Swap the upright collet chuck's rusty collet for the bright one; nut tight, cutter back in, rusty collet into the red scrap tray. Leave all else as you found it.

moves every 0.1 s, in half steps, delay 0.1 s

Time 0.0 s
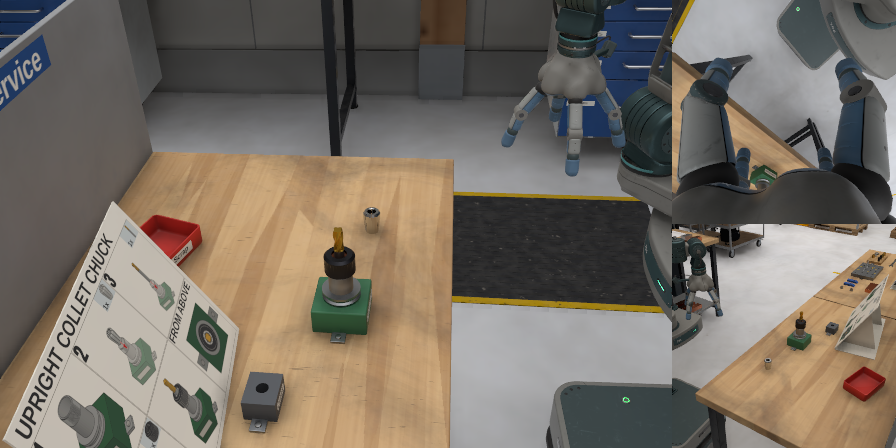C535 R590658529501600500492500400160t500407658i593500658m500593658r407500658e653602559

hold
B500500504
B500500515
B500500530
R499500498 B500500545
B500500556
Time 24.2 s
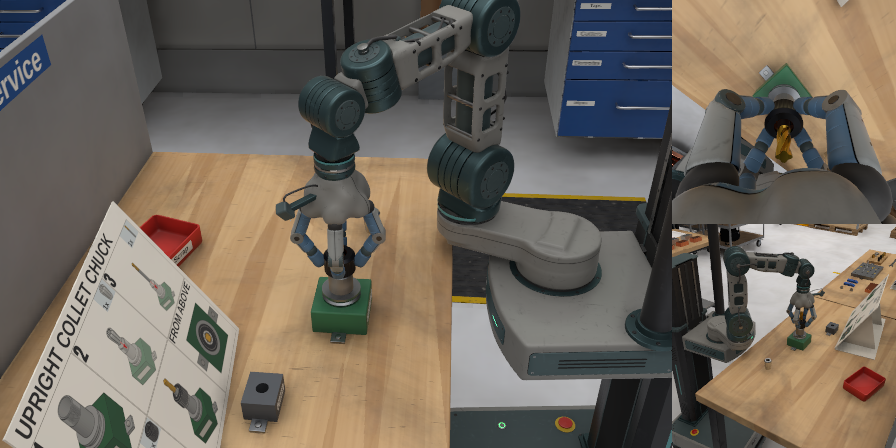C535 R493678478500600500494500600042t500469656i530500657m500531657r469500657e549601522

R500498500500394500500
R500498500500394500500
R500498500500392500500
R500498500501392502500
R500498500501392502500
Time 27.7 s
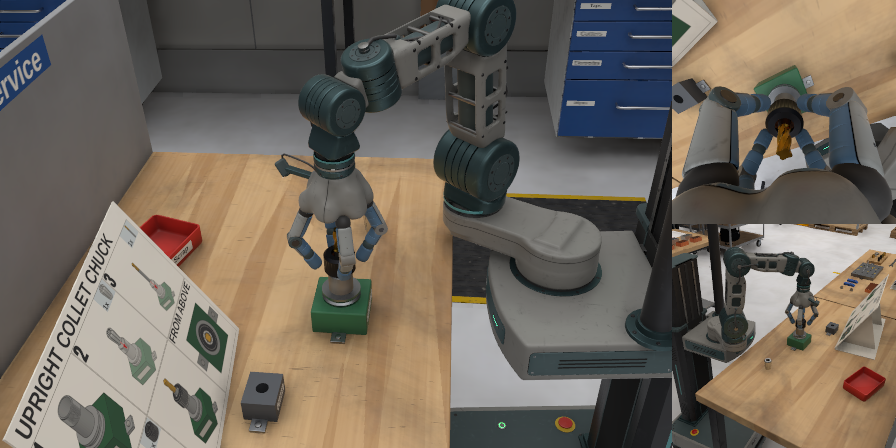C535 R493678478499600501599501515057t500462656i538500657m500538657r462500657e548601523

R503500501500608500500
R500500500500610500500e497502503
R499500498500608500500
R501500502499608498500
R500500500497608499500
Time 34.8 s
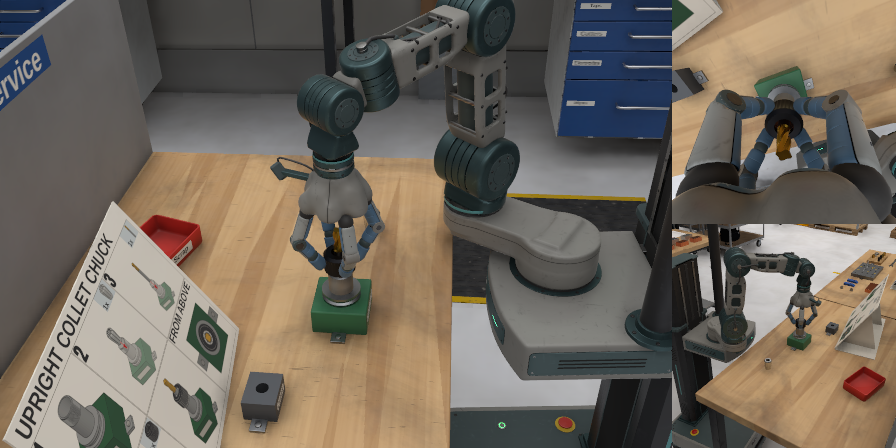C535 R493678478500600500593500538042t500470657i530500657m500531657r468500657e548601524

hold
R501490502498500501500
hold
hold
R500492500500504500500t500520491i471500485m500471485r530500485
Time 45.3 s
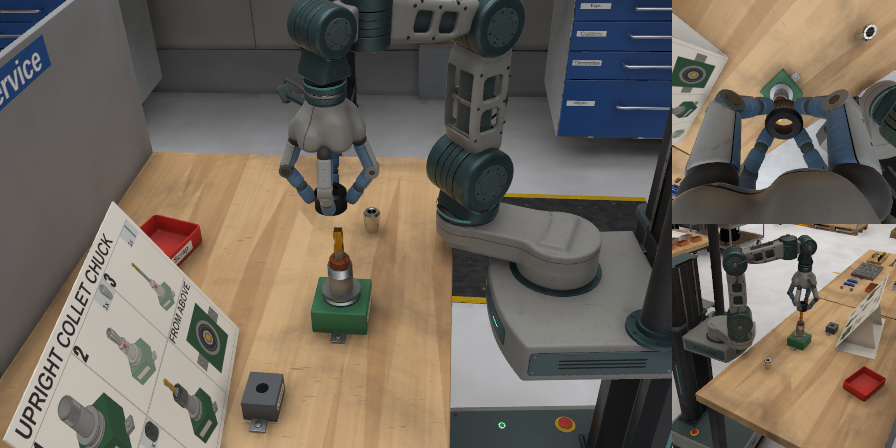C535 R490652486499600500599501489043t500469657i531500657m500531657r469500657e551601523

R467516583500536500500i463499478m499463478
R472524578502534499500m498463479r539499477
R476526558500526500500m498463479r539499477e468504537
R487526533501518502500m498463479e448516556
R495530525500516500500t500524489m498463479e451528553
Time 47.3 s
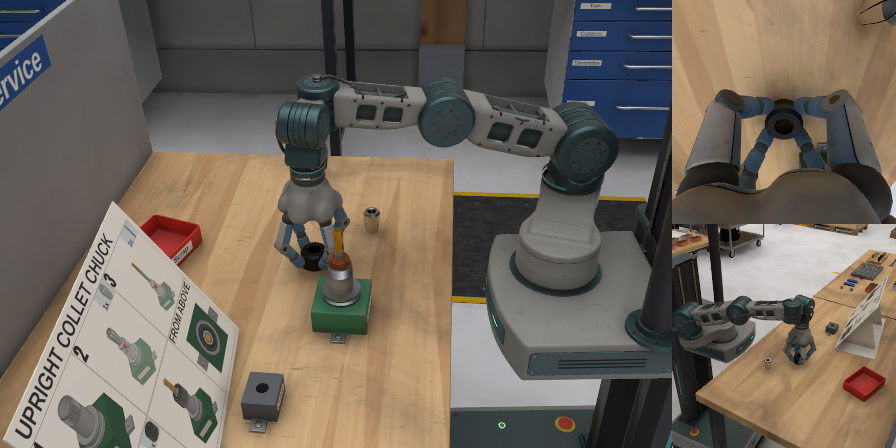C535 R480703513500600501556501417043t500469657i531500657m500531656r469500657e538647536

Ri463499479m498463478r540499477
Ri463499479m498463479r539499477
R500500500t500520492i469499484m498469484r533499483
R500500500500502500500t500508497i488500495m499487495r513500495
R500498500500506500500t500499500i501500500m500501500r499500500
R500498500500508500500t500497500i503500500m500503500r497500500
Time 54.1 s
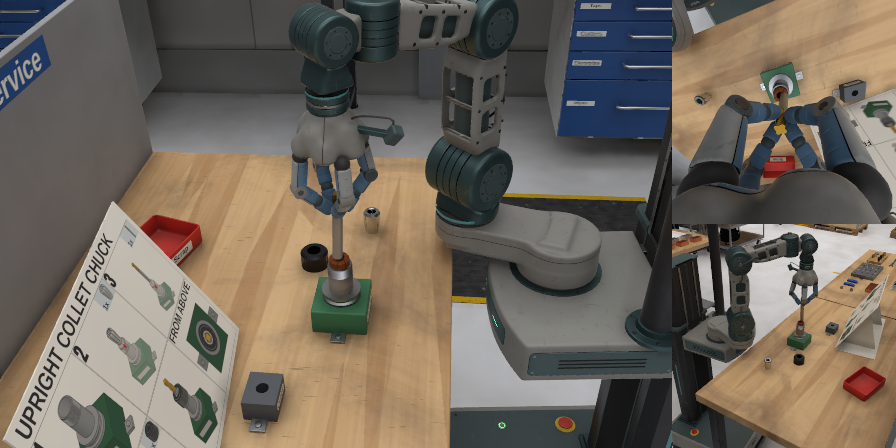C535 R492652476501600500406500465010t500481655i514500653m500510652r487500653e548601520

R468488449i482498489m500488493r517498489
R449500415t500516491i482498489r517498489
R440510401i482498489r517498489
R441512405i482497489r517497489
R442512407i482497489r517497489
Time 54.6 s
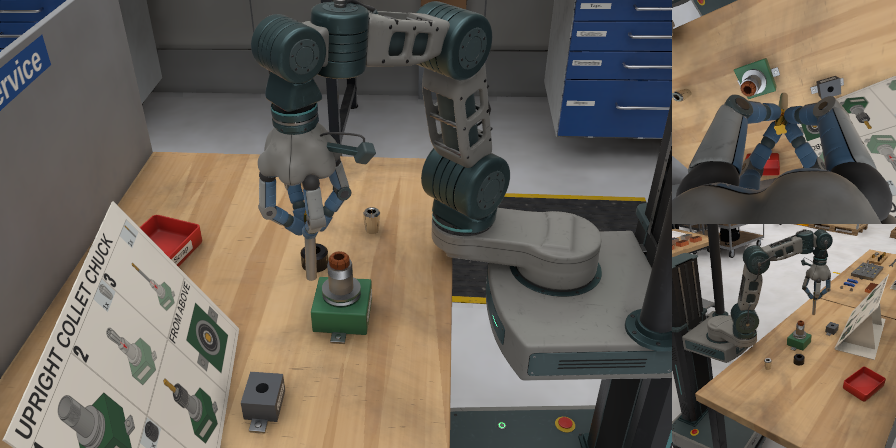C535 R481650458501600500406501465010t500481655i514500653m500510652r487500653e536602506

R441514403i482497489r517497489
R441522405i482497489m500489493r517497489
R448536414i482496489r517496489
R460564437i482496489r517496489
R473582460i482496489r517496489
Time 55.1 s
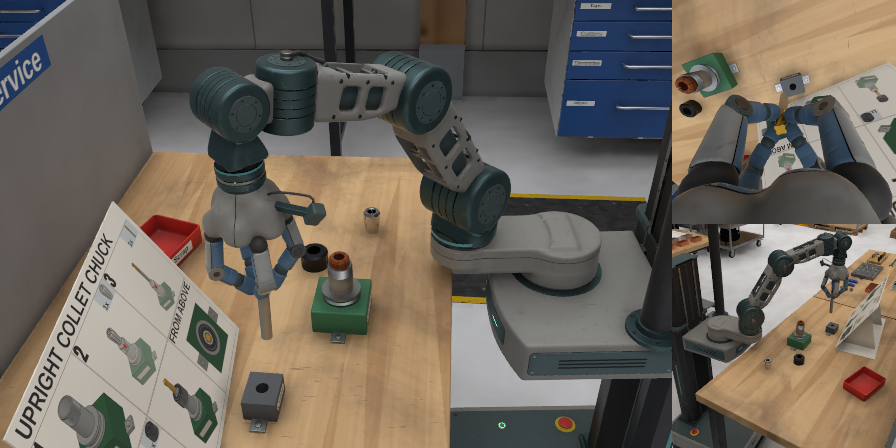C535 R466658434501600500406501465010t500481655i514500653m500510652r487500653e519610482

R486574483i482496489m500489494r517496489
R497554497i482496489r517496489
R501528504t500517490i482496489m500490494r517496489
Ri482495489r517495489
Ri482495489r517495489
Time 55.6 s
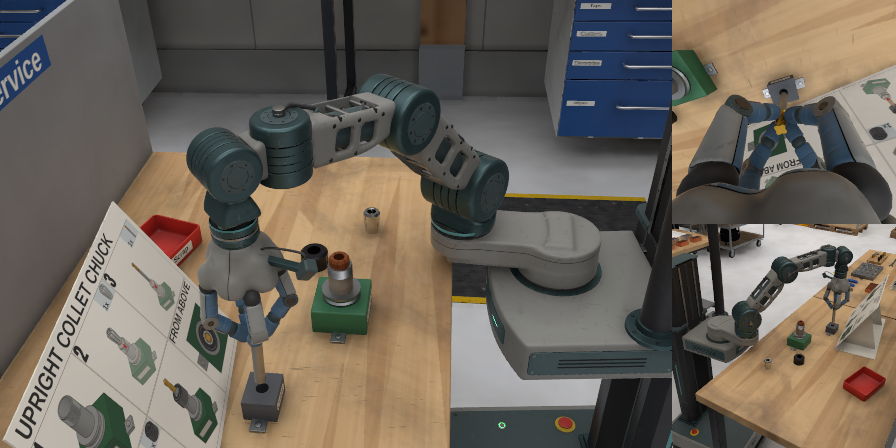C535 R464672431501600500406500465010t500481655i514500653m500510652r487500653e515618480

Ri482495489r517495489
Ri482495489m500490495r517495489
Ri482495489m500491495r517495489
Ri482495489r517495489
Ri482495489r517495489
Rt500518490i482495489r517495489
Ri482495489r517495489
Rt500517490i482495489r517494490
R500502500i482494489m500492496r517494490
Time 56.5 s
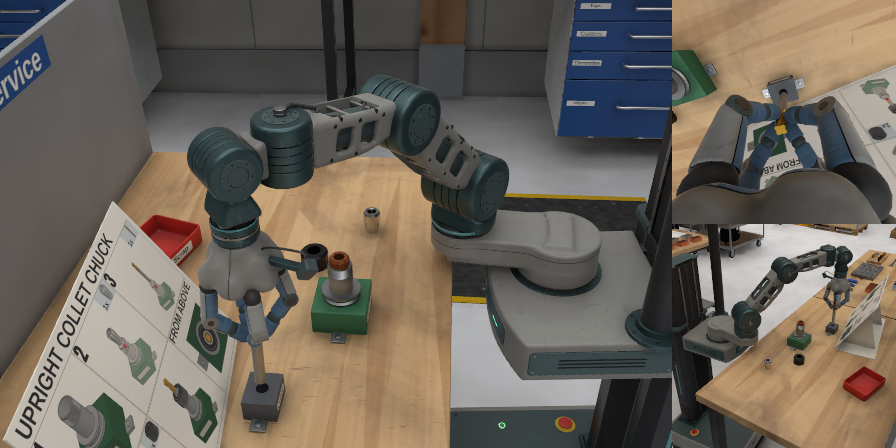C535 R464672431501600499406500465010t500481655i514500653m500510652r487500653e515618480

R498516501i482494489r517494489
R497526503t500518489i482494489r517494489
R497524505i482494489r517494489
R499518503i482494489r517494489
R500514500t500517490i482494489m500493496r517494489
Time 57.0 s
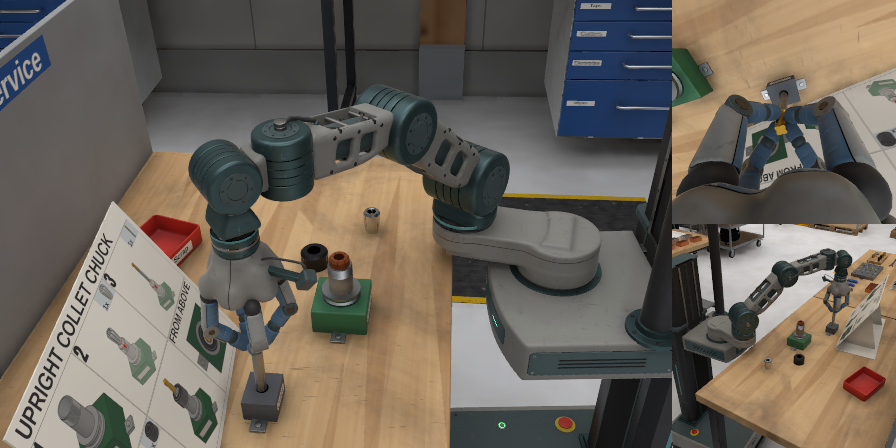C535 R463677431501600499406500465010t500481655i514500653m500510652r486500653e515622480

R500510500i482494489r517494489
R500504500i482494489r517494489
Ri482494489r517494490
Ri482493489r517493489
Ri482493489m500494497r517493489
R500502500i482493489r517493489
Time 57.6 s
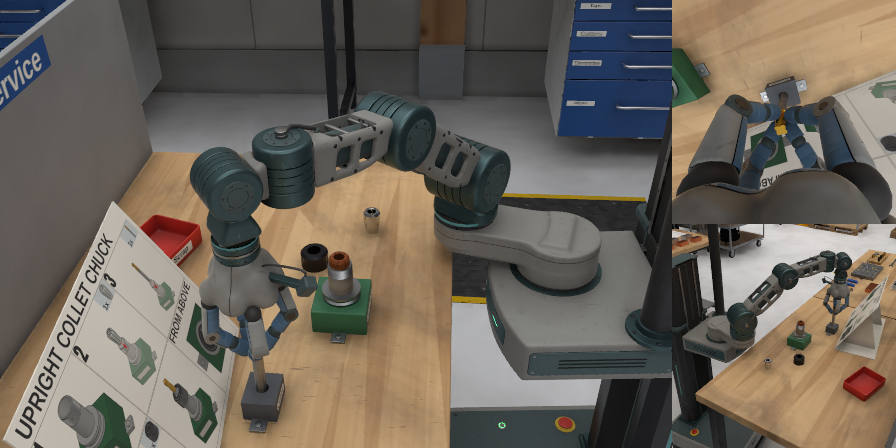C535 R463679431501600499406500465010t500481655i514500653m500510652r486500653e514624481

R500514500t500518489i482493489r517493489
R500524500i482493489r517493489
R500524500i482493489r517493489
R500518500t500517490i482493489m500495497r517493489
R500514500i482493489r517493489
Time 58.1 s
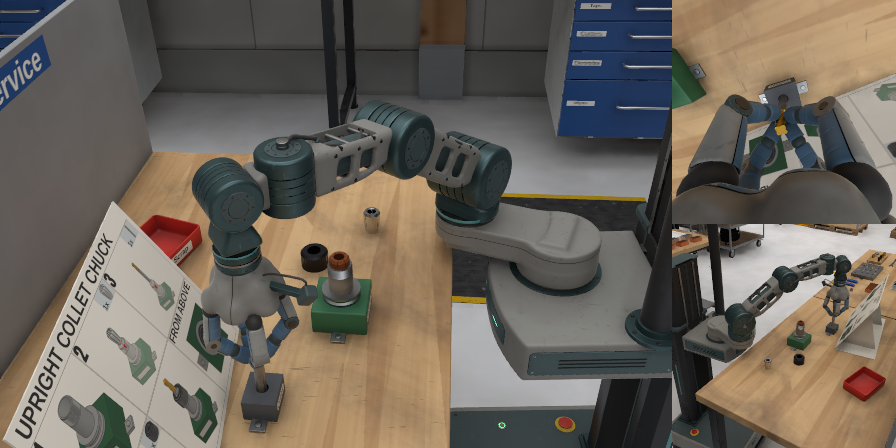C535 R463684431501600499406500465010t500481655i514500653m500511652r486500653e514628481

R501512502i482493489r517493490
R500512500i482493489m500495498r517493490
Ri482492489r517492490
Ri482492489r517492490
Ri482492489r517492490
Rt500511494i488497494m500497499r511497494
R500506500502498499500t500503499i497499499m500499500r503499499
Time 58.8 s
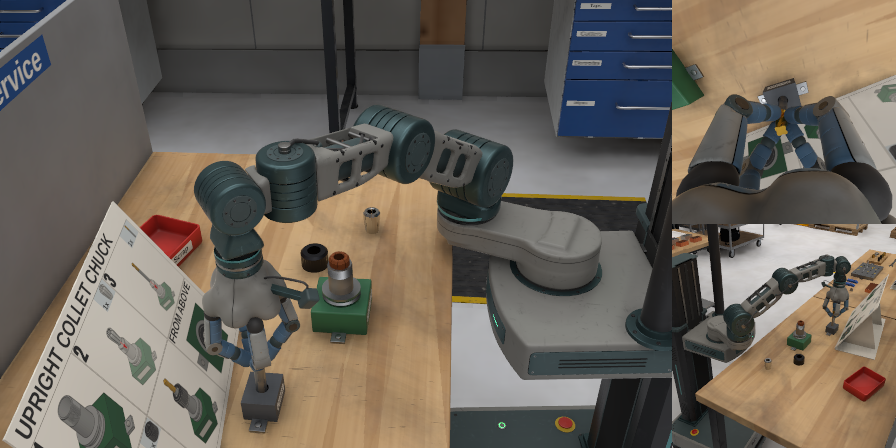C535 R463684431500600499406500465010t500482654i514500653m500511653r487500653e514630481

R500504500502494499500t500499500i502500500m500502500r498500500
R500504500500492500500t500497500i504500500m500504500r497500500
R499500503500494500500t500493500i508500501m500510501r492500501
R498486501t500489502i513500503m500515503r486500503
R499466498t500491502i513500503m500514503r486500503
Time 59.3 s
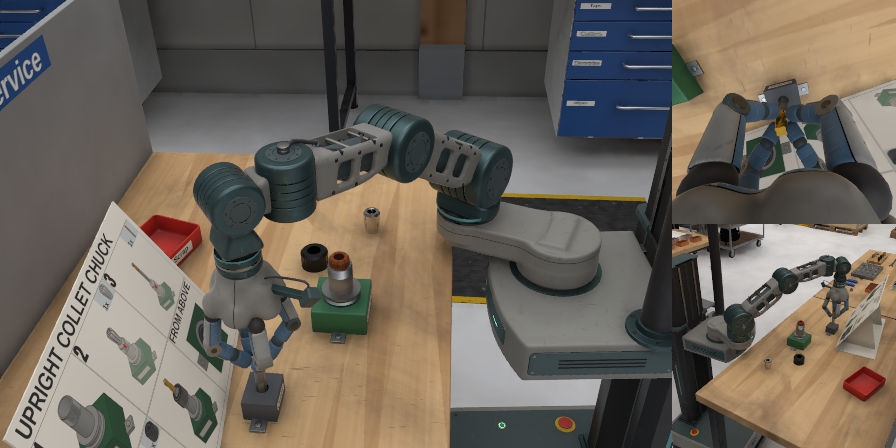C535 R463684431501600499408500461018t500478655i518500653m500515653r483500653e514629481

R501442502t500495502i509500503m500511503r490500503
R508428512i505500502
R526434536m500504501
R543452564m500502501
R551472585i501500500
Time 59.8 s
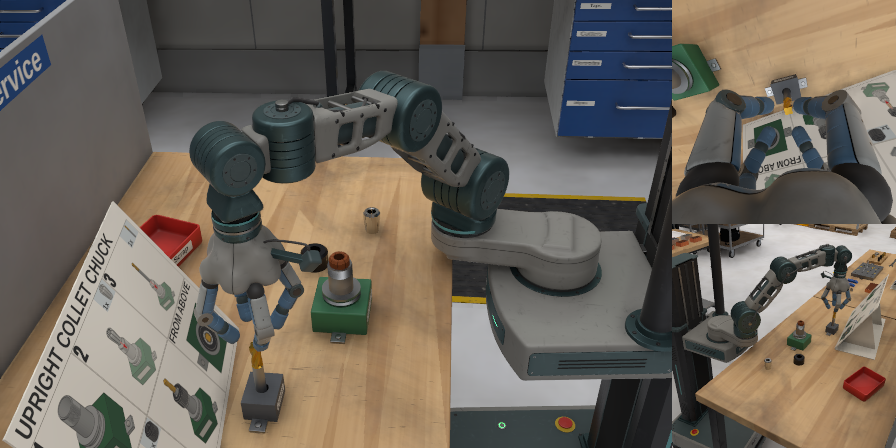C535 R465670434500600499408500460042t500469657i530500657m500530657r470500657e517616483

R556490592
R558496591r499500500
R558496593
R558496593
R557502589
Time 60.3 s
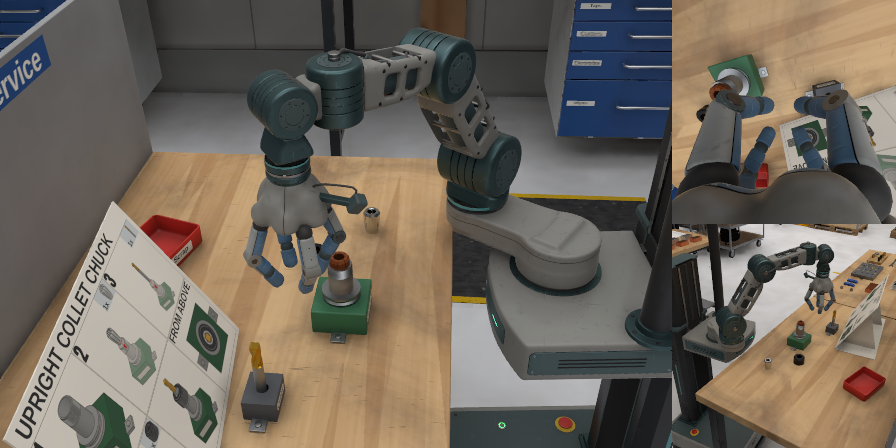C535 R480666458500600499408499460043t500469657i531500657m500531657r469500657e533611506

R553510582
R544520568
R526536542
R510546518
R502546506
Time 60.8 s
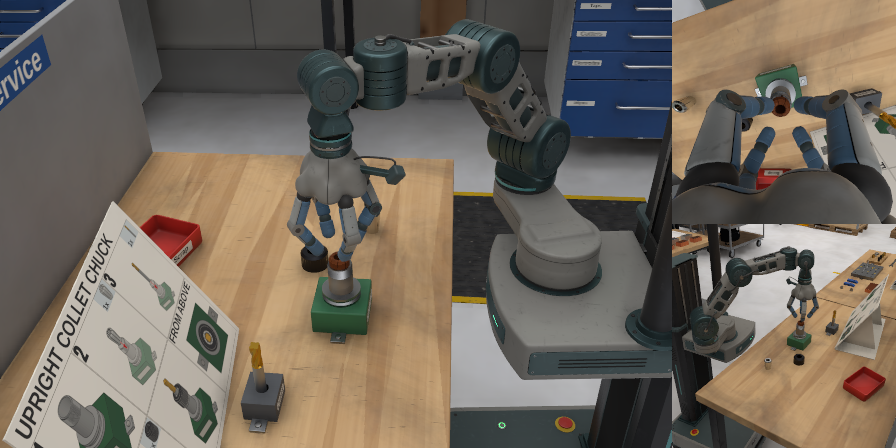C535 R493670477500600499408500460043t500469657i531500657m500531657r468500657e550615518

R501536502
R500520500
R500506500
hold
hold
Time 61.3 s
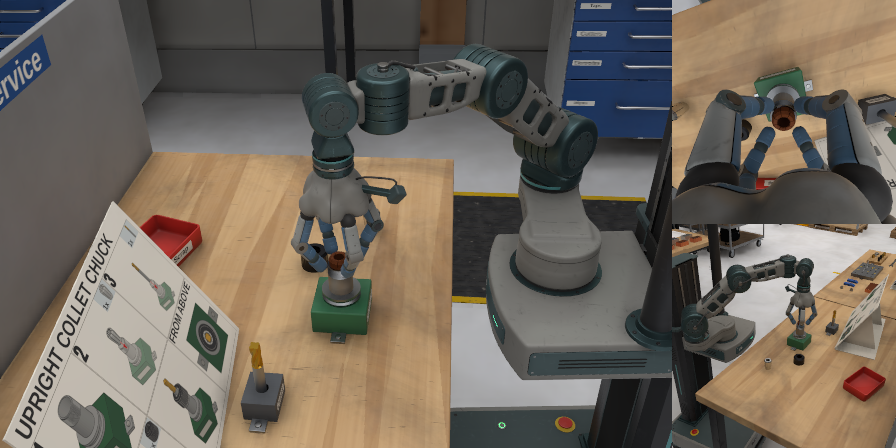C535 R493678477501600499408500460043t500469657i531500657m500531657r468500657e552623514

Rt500504500i495500500m500495500r504500500
hold
Rt500504500m500495500r504500500
Rt500504500i495500500m500495500r504500500
Rt500504500i495500500m500495500r504500500
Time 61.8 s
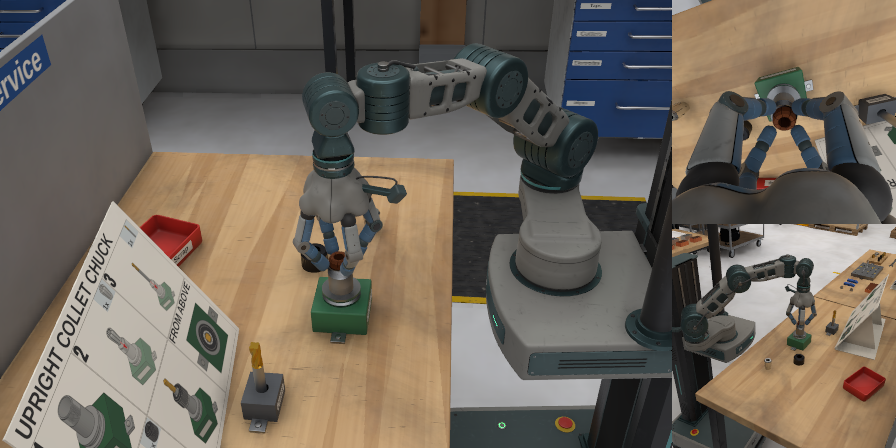C535 R493678478501600499408500460035t500473657i527500657m500527657r472500657e553623515

Rt500504500m500495500r504500500
Rt500504500i501500500m500500499r504500500
Rt500501500i498500499m500497499r501500500
Rt500508496i486500494m500485493r512500495
Rt500514493i476500488m500475488r521500489
R500494500i478500489
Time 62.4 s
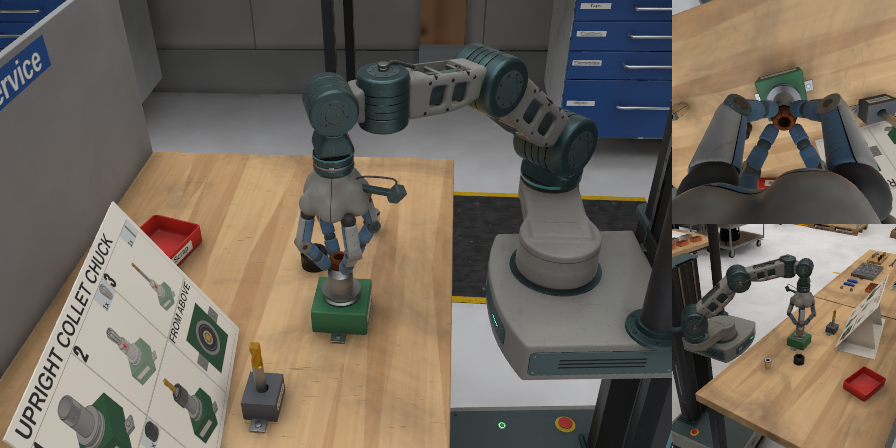C535 R493678478501600499408500460028t500477657i523500657m500524658r476500657e553622515

R500476500
R496454501
R490434507
R474436517t500514493i477500488m500476487r521500489
R445464532t500516492i474500486m500473485r524500487
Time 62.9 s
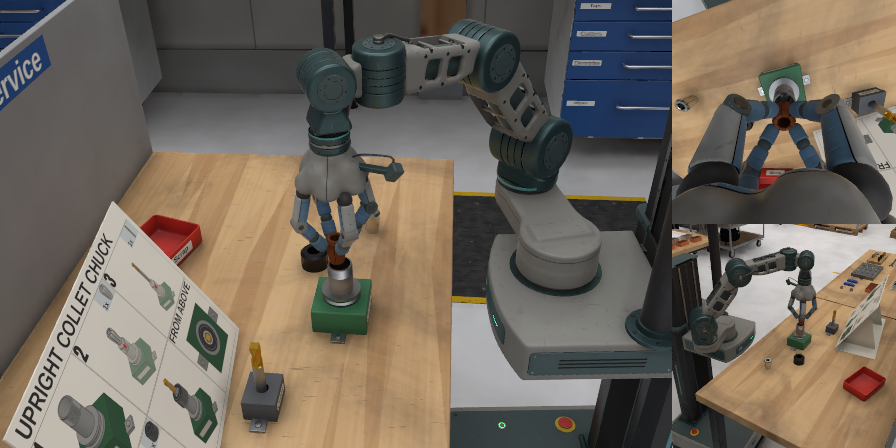C535 R491667479500600499408500460026t500477657i523500657m500523657r477500657e550614519

R419494544t500518491i472500484m500470483r527500485
R407512552r527500484
R406518554i472500484
R408520554
R408522554501500504500
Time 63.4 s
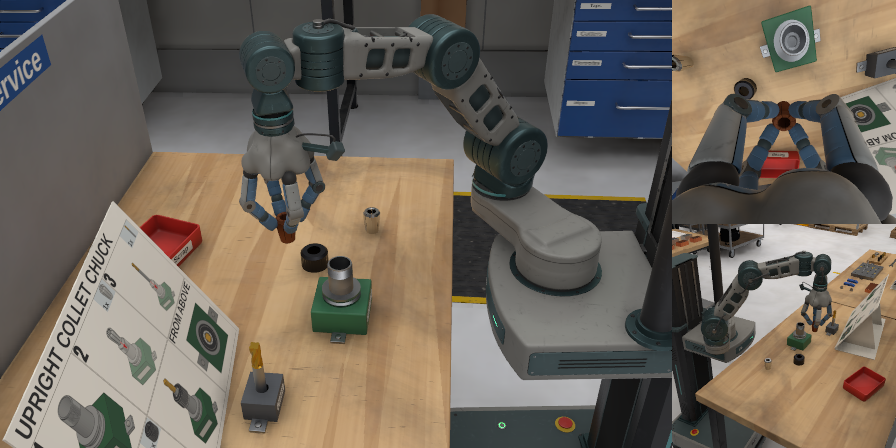C535 R469667491501600499408501460026t500478656i522500657m500523657r477500657e535613522

R408522554502500506500
R408522554500500508500
R410522553501500510500
R410522553501500510500
R407522552501500510500
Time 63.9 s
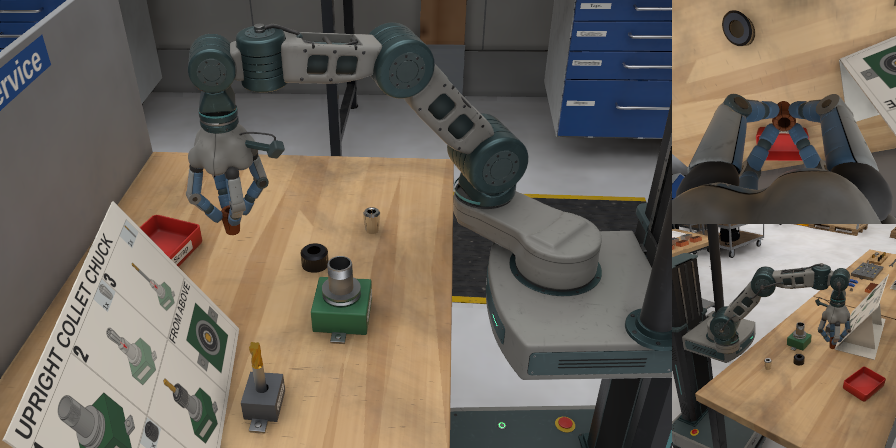C535 R444673506497600500408497460026t500478656i522500657m500523657r477500657e518616522

R408522554501500510500
R408520554502500512500
R409520551504500511500
R416520547503500510500
R425518540502500508500
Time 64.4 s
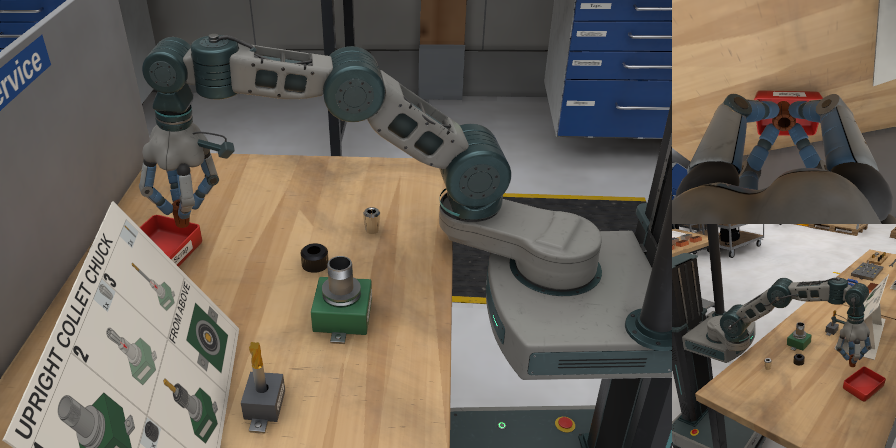C535 R420678520489599500409490460026t500478656i522500657m500523657r477500656e500624521

R444524534502502508500
R464534520
R483528512501500504500
hold
hold
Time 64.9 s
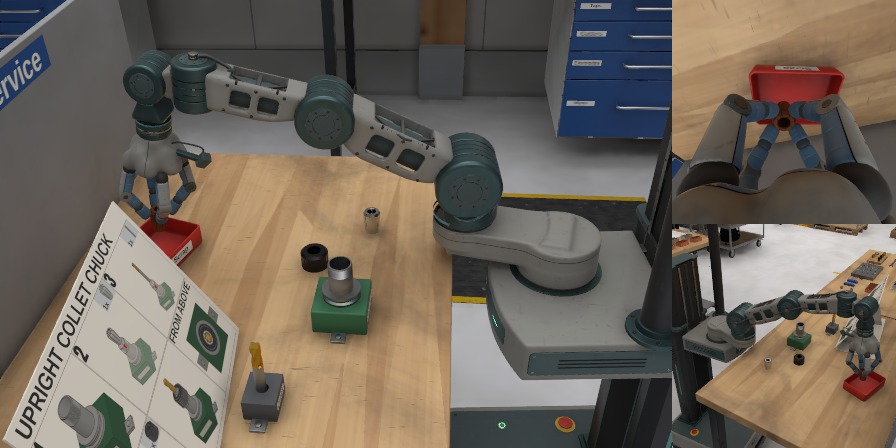C535 R409685526486599501409487460026t500478656i522500657m500523657r477500656e489636520

R499498498501500502500
hold
hold
R500518500e498512507
R497538499
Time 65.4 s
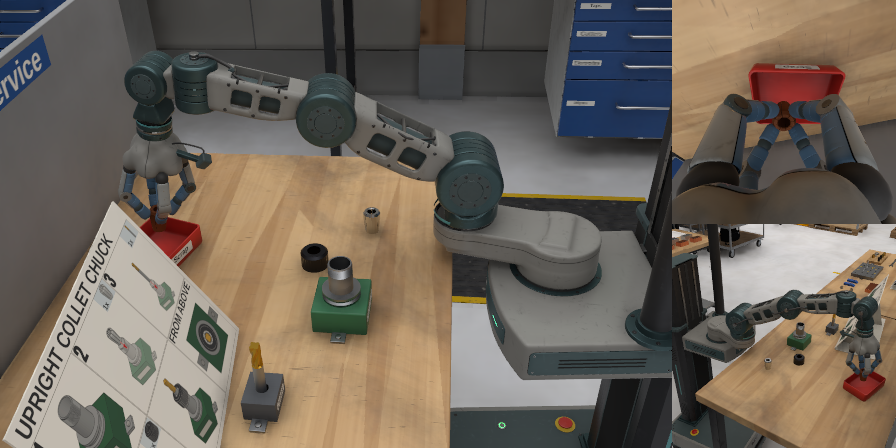C535 R409685526485599502409487460026t500478656i522500657m500523657r477500656e490635520

R496548501
R496542501
R497532499
R500520500
R500508500
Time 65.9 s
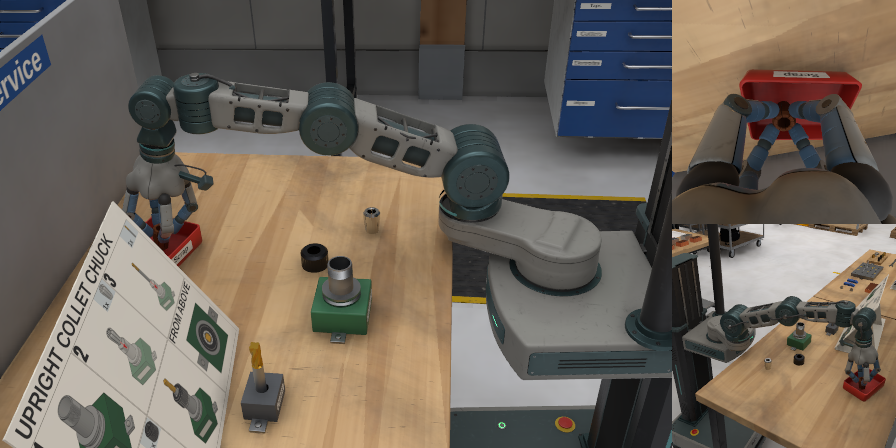C535 R408696526485599502409487460026t500478656i522500657m500523657r477500656e490641524

hold
hold
R500500500500498500500t500509496i485501493m500484492r514501493
R500498500502494499500t500499500i501500500m500499500r500500501
R500498500502492499500t500498500i502500500m500502500r498500500
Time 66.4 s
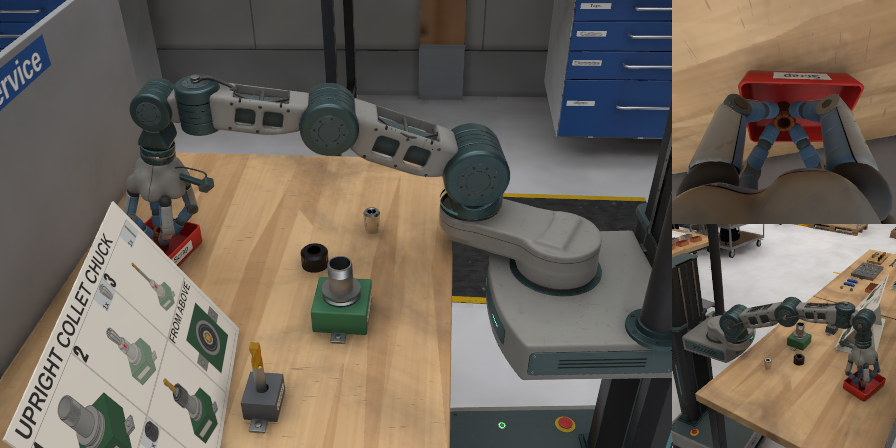C535 R408697526485599502410487459027t500478657i523500657m500523657r477500657e490641524

R502496499500494500500t500496500i504500500m500504500r496500500
R503488501t500493500i507500500m500507499r493500499
R504472501t500493500i507500500m500508499r493500500
R515452500i505500500m500505499r496500500
R530440503501500497500m500502500
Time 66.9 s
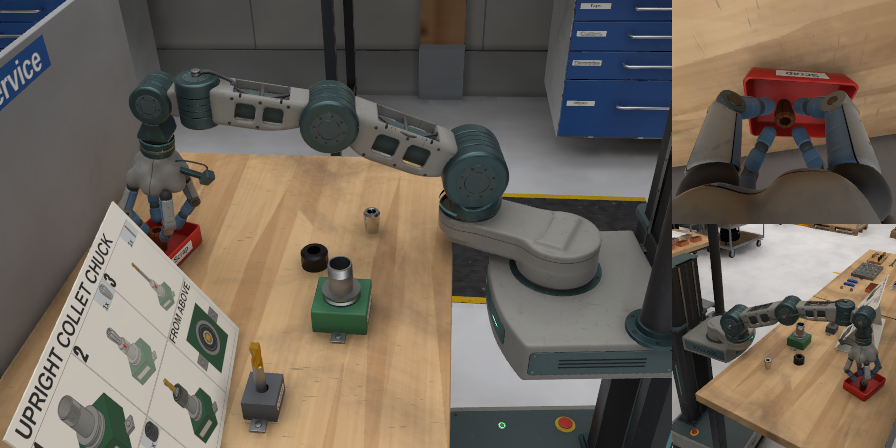C535 R409693526485599501411487456043t500469657i530500657m500531657r469500657e490640524

R561452508501500496500e552428511
R590478508500500492500e582424533
R610492516499500490500e593432542
R611498514499500490500e592444539
R608500510499500490500e588452533
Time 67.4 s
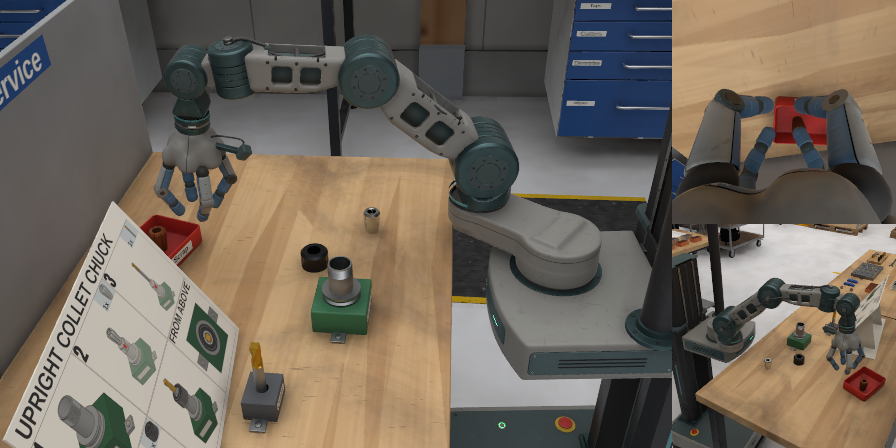C535 R430684529490599502411492456045t500468657i531500657m500532657r469500657e506623529

R609500512497500490500
R609500514497500490500
R609502514498500488500
R607502513498500488500
R607500513497500490500
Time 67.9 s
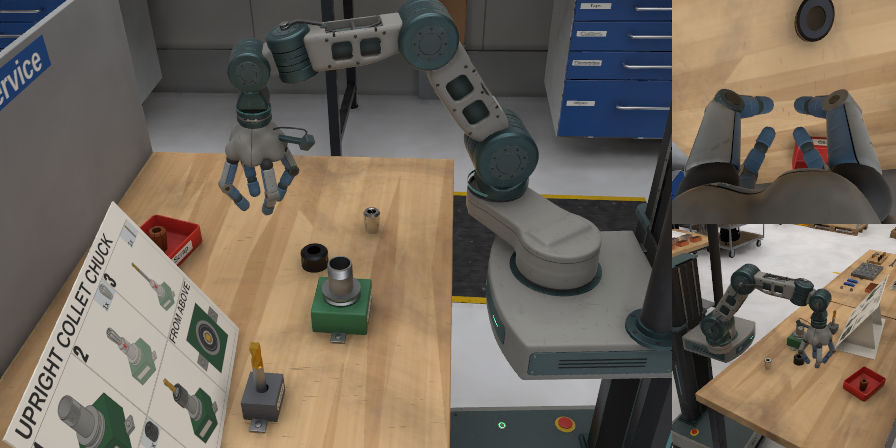C535 R459684532497600501410498456045t500468657i531500657m500532657r469500657e530611536

R609500514
R609500514
R609500512
R609500512
R609502512
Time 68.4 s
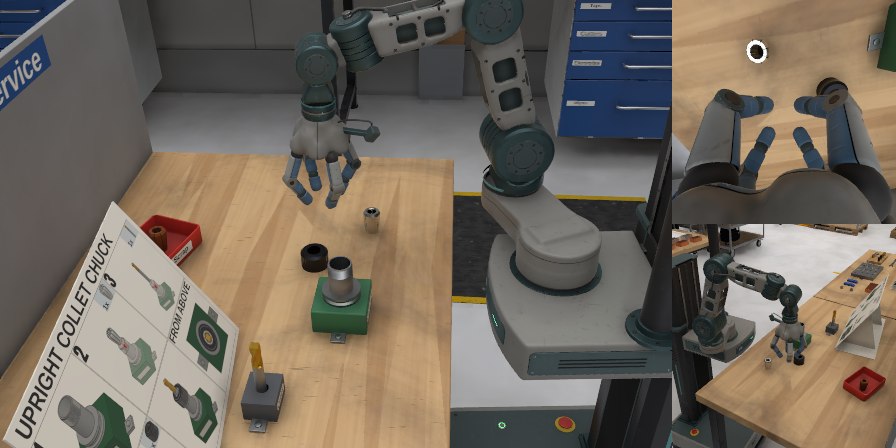C535 R488684535499600500410499456045t500468657i531500657m500532657r469500657e556603541

R602504512
R572516509
R539528505
R515524502
hold
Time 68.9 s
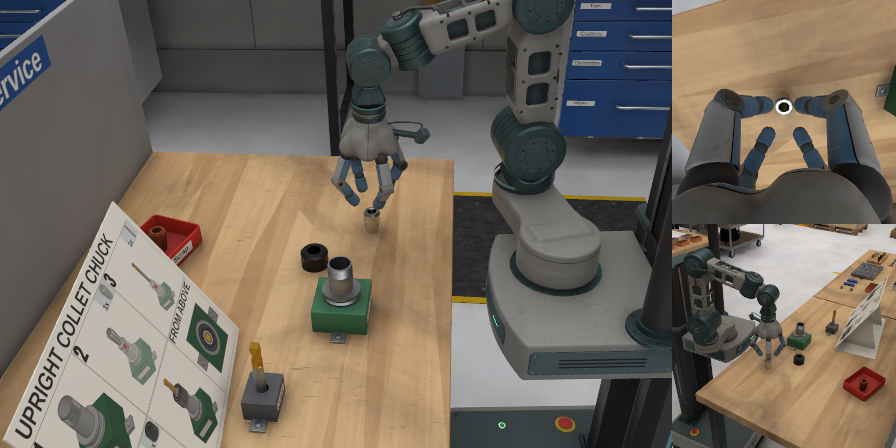C535 R507688537500600500410500456045t500468657i531500657m500532657r469500657e576601544

hold
hold
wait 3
R500518500
R499538498
R497544499
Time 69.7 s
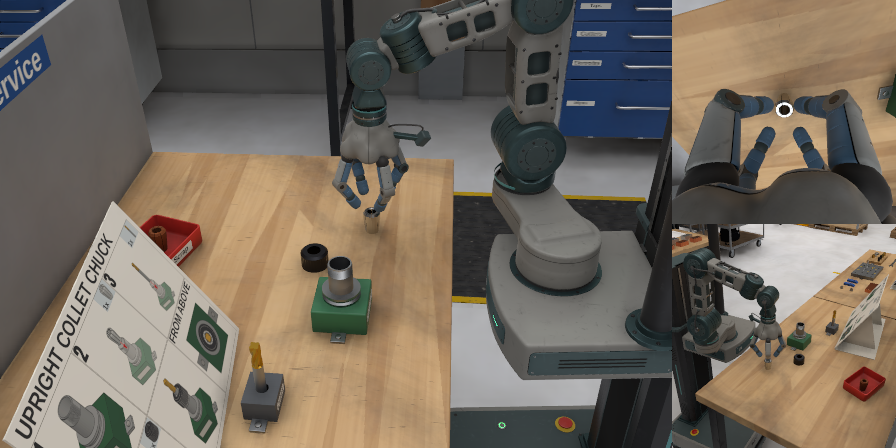C535 R507690537500600500410500456045t500468657i531500657m500532657r469500657e575601544

R497536499
R500522500
hold
hold
hold
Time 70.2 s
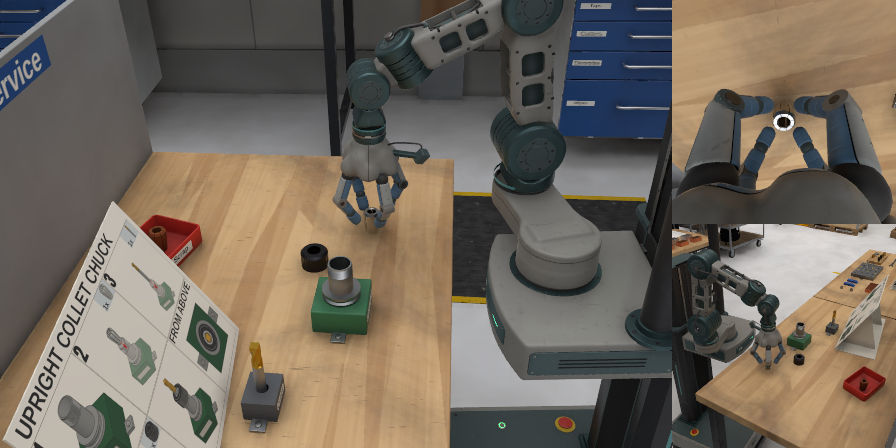C535 R507698537500600500410500456045t500468657i531500657m500532657r469500657e571601544

R500500500t500503500i496500500m500496500r504500500
hold
Rt500503500i496500500m500496500
Rt500503500i495500500m500495500r504500500
Rt500503500
Rt500503500i496500500m500496500r504500500
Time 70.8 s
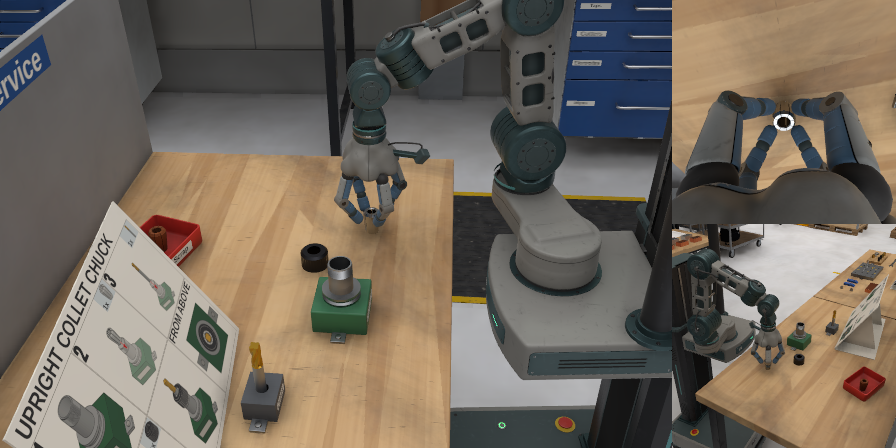C535 R507698537500600500410500456036t500472657i526500657m500527657r473500657e572601544

Rt500503500i495500500m500495500r504500500
Rt500503500
Rt500503501i501500500m500495500r499500501
Rt500499500i498500499m500498499r501500500
Rt500506497i486500494m500488494r512500495
Rt500514492i475500487m500477487r524500487
Rt500519490i469500482m500471483r529500483
